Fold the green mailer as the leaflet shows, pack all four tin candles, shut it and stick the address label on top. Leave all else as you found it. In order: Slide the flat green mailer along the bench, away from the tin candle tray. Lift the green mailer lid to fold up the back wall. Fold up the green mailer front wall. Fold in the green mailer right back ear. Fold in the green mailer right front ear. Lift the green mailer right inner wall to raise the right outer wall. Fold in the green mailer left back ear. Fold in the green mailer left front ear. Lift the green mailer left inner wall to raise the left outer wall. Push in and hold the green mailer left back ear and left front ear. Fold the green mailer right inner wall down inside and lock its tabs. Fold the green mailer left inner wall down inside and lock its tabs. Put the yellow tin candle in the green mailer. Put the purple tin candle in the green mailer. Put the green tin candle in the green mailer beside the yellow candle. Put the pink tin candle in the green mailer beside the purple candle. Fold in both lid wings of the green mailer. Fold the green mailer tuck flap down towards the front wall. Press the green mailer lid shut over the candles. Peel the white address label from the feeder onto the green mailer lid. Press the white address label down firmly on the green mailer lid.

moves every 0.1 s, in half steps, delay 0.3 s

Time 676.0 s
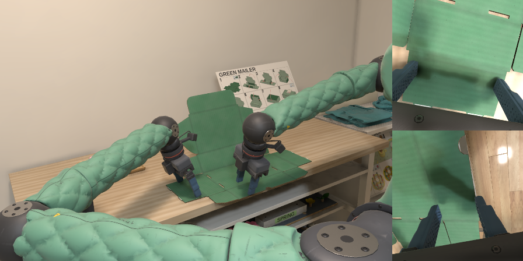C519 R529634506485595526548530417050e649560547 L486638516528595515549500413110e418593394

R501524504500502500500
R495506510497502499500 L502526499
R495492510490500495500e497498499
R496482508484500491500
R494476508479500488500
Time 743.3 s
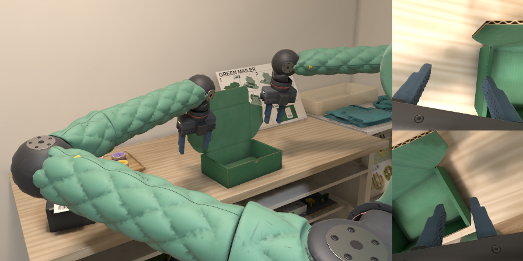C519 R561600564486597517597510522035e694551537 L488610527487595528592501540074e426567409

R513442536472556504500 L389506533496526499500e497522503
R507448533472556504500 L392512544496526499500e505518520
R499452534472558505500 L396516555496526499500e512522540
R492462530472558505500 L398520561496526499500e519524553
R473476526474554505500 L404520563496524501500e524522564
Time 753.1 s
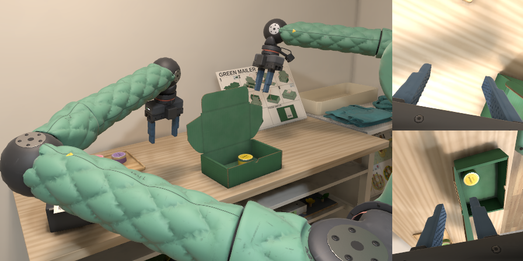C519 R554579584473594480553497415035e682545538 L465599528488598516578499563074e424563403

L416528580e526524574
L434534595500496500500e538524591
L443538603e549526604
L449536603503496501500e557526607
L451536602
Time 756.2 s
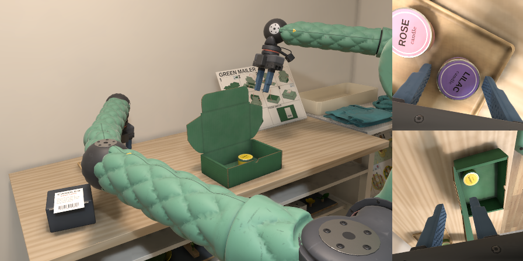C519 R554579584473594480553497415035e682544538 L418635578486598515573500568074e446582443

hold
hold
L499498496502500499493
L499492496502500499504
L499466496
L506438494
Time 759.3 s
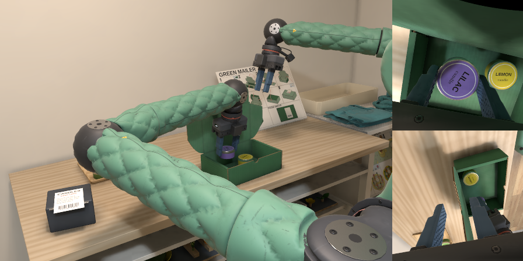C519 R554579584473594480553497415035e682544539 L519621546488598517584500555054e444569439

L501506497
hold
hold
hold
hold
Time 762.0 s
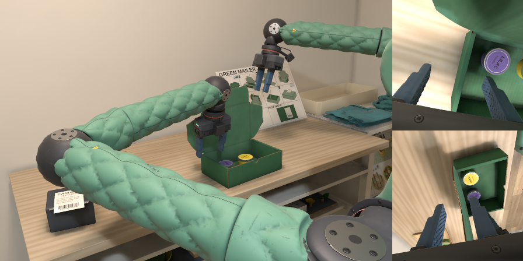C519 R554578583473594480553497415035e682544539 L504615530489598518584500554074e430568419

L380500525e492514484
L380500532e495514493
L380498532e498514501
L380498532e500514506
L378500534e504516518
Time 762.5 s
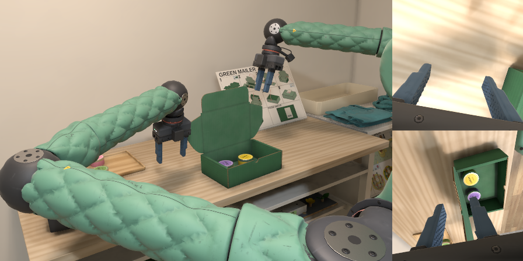C519 R554579584473594480553497415035e682544538 L470616526489598517584500554074e422571402

L378498534e507516525
L380500533e509512526
L384500532
L392498531
L412498527
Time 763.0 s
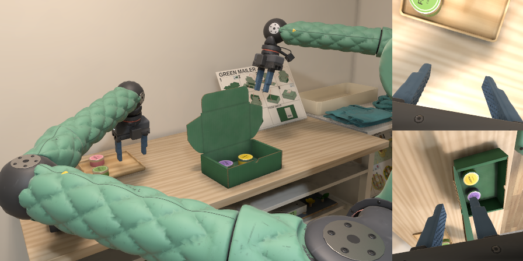C519 R554578583473594480553497415035e682544539 L440616535489598517584500554074e421573401

L438496517
L475496507
hold
hold
hold
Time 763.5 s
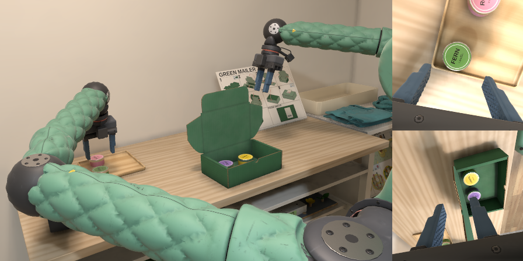C519 R554579584473594480553497415035e682544538 L411617543489598517584499554074e423575407

hold
L502498499
L504498501
hold
hold
hold
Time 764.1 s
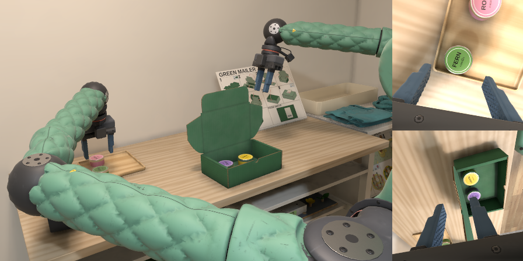C519 R554579584473594480553497415035e682544538 L410617544489598518584500554074e423575407

L498518501
L496540506e509522525
L493560509e509530526
L491564512e510536528
L494560508e510536528
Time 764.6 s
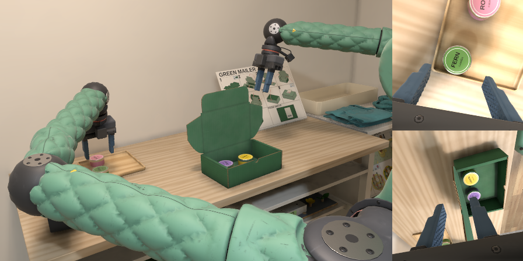C519 R554579583473594480553497415035e682544538 L411617544489598518584500554074e423575407

L498542505
L498518501
hold
L501496497
L501498497500500500474
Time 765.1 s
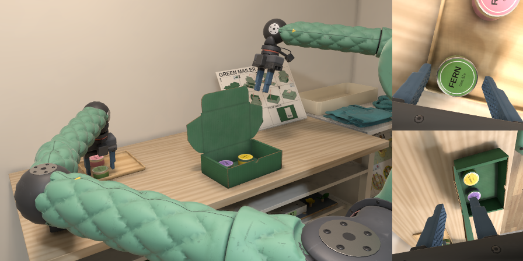C519 R554579584473594480553497415035e682544538 L409633547489598517584500554074e424581410

hold
hold
hold
hold
L499496498500500500494
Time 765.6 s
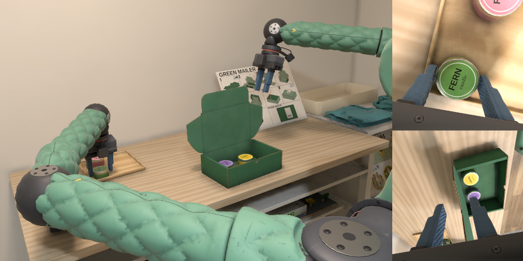C519 R554579583473594480553497415035e682544538 L409635547489598518584500554054e424582410

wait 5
L501496497
hold
hold
L501466497
L507436495
L533418486
L563422474e501472496
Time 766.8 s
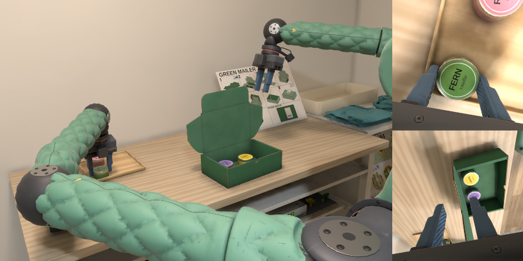C519 R554579583473594480553497415035e682544538 L408635547489598517584500554054e424582410

L593440463e497474484
L612464457e495488485
L620480456e495496487
L620480456e498496494
L620482456e500498500
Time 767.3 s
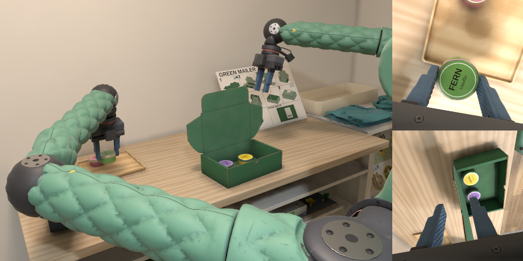C519 R554578583473594480553497415035e682544538 L421618542488598518584500554054e423574405

L624482454e503492503
L621480453
L620482456
L625484469
L624490486e523488553
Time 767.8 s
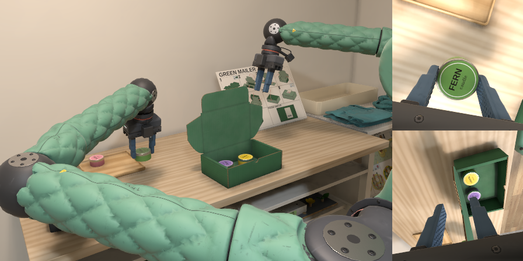C519 R554579584473594480553497415035e682544538 L453613530488598518584500554054e421570400

L627496511e533490575
L627498530e543494593
L620502541e548498595
L619502543e555496597
L621500542e562496599
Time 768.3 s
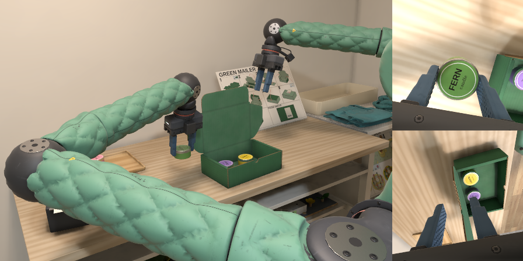C519 R554578583473594480553497415035e682544539 L486610525488598518584500554054e425566409

L618500539e565500594
L618500539e572504596
L616504540e574504591
L609522538e572516585
L594544533e564530573
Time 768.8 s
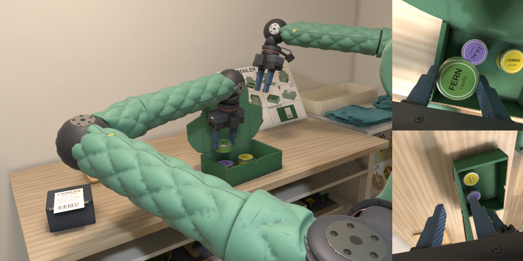C519 R554579584473594480553497415035e682544538 L519611536489598517584500554054e441563433

L555574517502500499500e538546548
L518592504e510558522
L499580496e500554511
L496558495e501542508
L499524496
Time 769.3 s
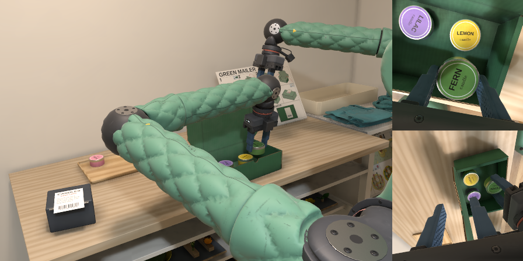C519 R554579584473594480553497415035e682544539 L544619546488598517584501554054e457567452

L501506497
hold
hold
hold
hold
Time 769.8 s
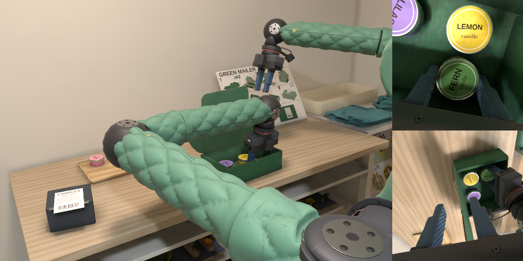C519 R554579584473594480553497415035e682544538 L545635546489598518584500554054e456574453

L497496499
L497496499
hold
hold
L499498496500500500514
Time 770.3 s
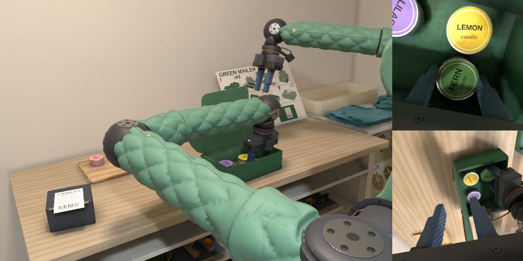C519 R554579584473594480553497415035e682544539 L545635546489598518584500554054e456574453

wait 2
L499496498
L499480498
L499452498
L492422494500500500506
L480400490e495458487
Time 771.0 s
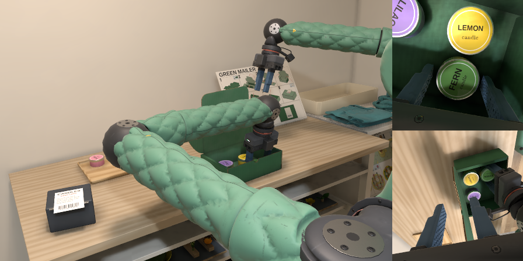C519 R554579584473594480553497415035e682544539 L544635546489598517584500554068e456574453

L451404481e475458466
L416432466
L387456457
L380472455e436508425
L379474458e438504420
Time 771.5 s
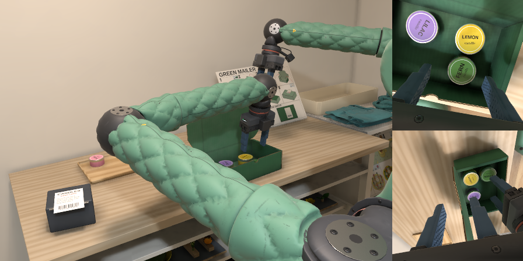C519 R554579584473594480553497415035e682544539 L541618545489598518584500554074e453564448

L381474457e445504422
L382474454e449508422
L380474455e450512418
L376474454e454514418
L379476458e464510428
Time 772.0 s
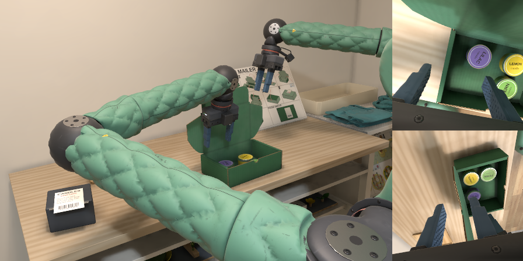C519 R554579584473594480553497415035e682544538 L508607533489598518584500554074e435563425

L379482470e469514435
L375488489e480514454
L376498516
L384510545
L393518565
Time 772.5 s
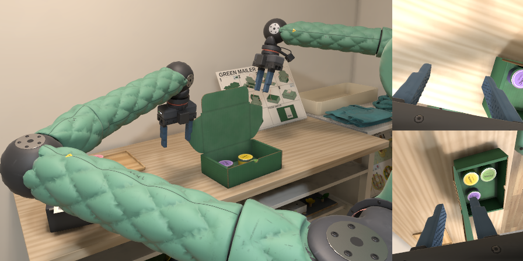C519 R554578583473594480553497415035e682544539 L475601523489598518584500554074e423564402

L399522574e517520555
L402522577e522518564
L404522576e528518569
L403524579e535522583
L404522578e542524589
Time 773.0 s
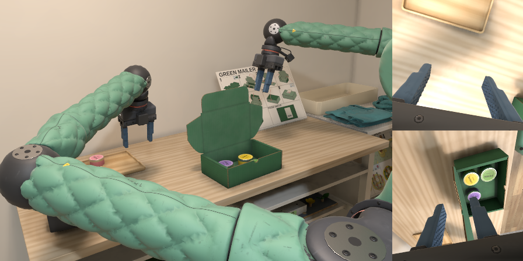C519 R554579584473594480553497415035e682544539 L444605536490598517584500554074e423568404

L403522579e551520597
L403524579e563524607
L411520573e574522616
L426518562e581524616
L451512541e571520594
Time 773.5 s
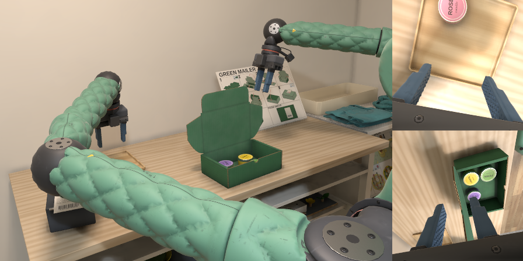C519 R554579584473594480553497415035e682544538 L417612557490598517584500554074e431572421

L481504517
hold
hold
hold
L500520500
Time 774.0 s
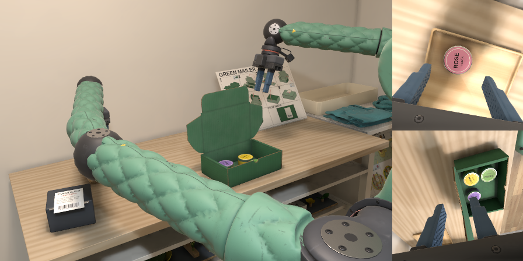C519 R554579584473594480553497415035e682544538 L400617571489598517584500554074e444574440

L497544503
L496562506
L494568506
L496560506
L497542503
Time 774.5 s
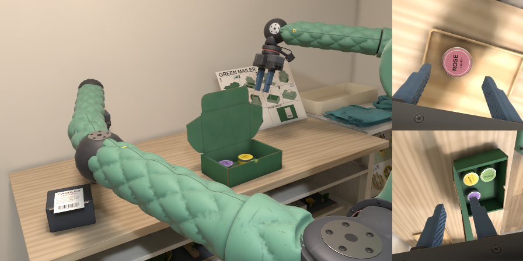C519 R554579584473594480553497415035e683544538 L400621572489598517584500554074e444577440

L500520500
hold
hold
L501496496502500499475
hold
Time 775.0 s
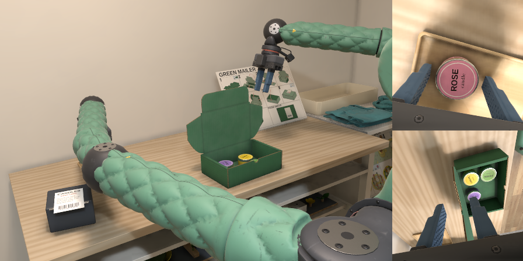C519 R554579584473594480553497415035e683544538 L398635574489598517584500554074e446584443

hold
hold
hold
L501498497500500500494
hold
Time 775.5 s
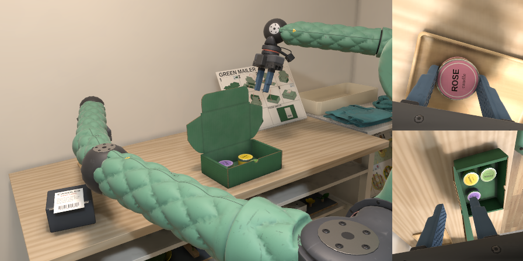C519 R554579584473594480553497415035e682544538 L398635574489598518584500554054e445584443

hold
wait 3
L502498493
hold
hold
hold
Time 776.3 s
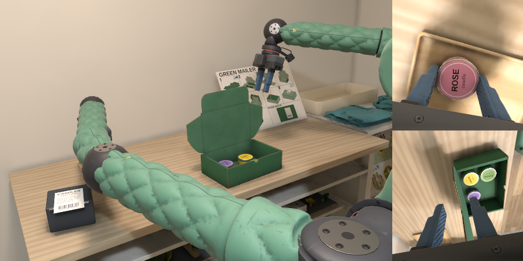C519 R554579584473594480553497415035e682544538 L399635574489598518584500554054e446584443

L502470495e527492529
L506440494e526474527
L531420479
L558422461
L583444446500500500500
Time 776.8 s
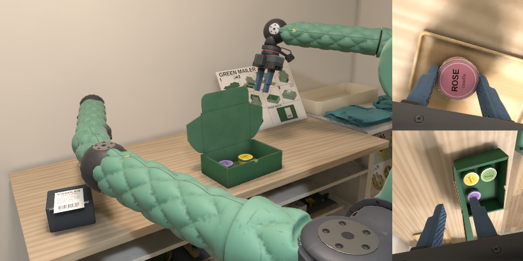C519 R554579584473594480553497415035e682544538 L399634574489598518584500554054e445583442

L603470436e459494438
L608486434e465498442
L612486433e471500453
L614486433e477500459
L612484431e482500468
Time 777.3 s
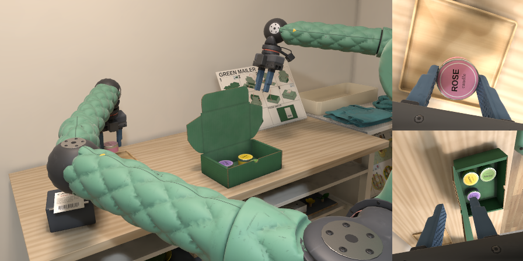C519 R554578583473594480553497415035e683544538 L416618563488598518584501554054e434574427

L610486432e487502475
L610486434e490498478
L610486434e492498484
L612486433e497496491
L612486431e498498494
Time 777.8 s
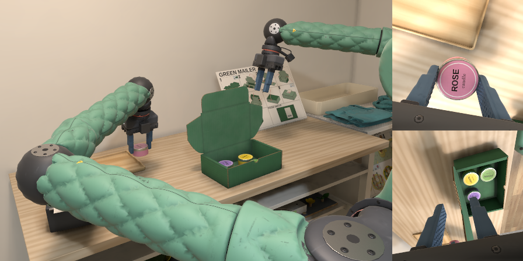C519 R554579583473594480553497415035e682544538 L448615544488598518584500554054e426572411

L612486433e499500498
L616484444e507492514
L618492461e516492535
L621498489e531494563
L627500517e543496587
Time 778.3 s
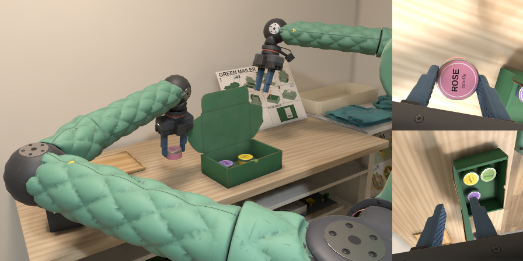C519 R554578584473594480553497415035e682544538 L478611526488598518584500554054e424569406

L623504535e554500600
L622508540e562502603
L609526538e558512592
L593546531
L554576515
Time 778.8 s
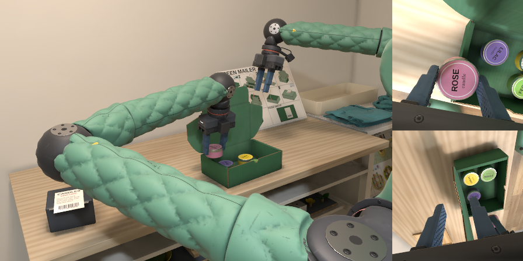C519 R554579584473594480553497415035e682544539 L511612528488598517584500554054e432565421

L518594504
L499578498e499548509
L499554496
L499524496
hold
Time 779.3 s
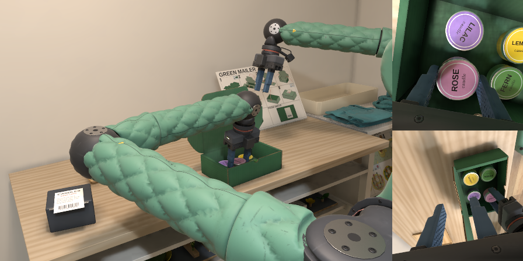C519 R554579584473594480553497415035e682544539 L527628534488598517584500555054e442572437

L499500498
hold
L499498498
hold
hold
hold
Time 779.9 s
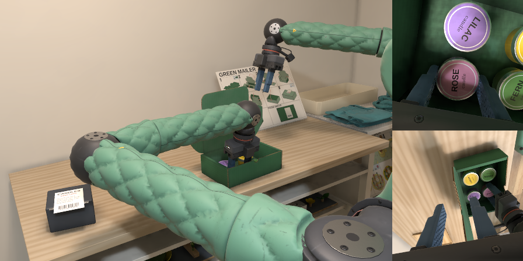C519 R554579584473594480553497415035e682544539 L527636534489598518584500554054e442576438

L499498496500500500514
hold
R499496496
hold
L499494498
L499474498
L497448499
L494418494502504499500
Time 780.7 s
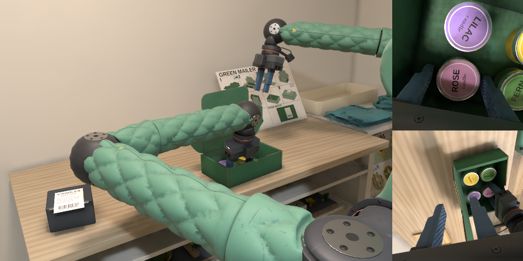C519 R554579584473594480553497415035e682544539 L527636534488598517584500554068e442576437

L486400490506512500467e491462480
L467408480512530498500e471474453
L450428471520546495500e444504420
L435448466523556494500e434530402
L431456467523560494500e436536397
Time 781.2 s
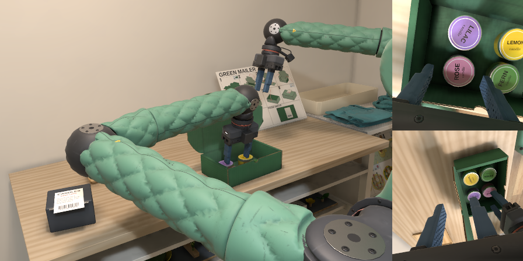C519 R554579584473594480553497415035e682544539 L526623533489598519585499552068e440568434

L436462474523560494500e448540406
L438464481523558494500
L438464492525558493500
R501496497 L437464501523558494500
L434464510523560494500
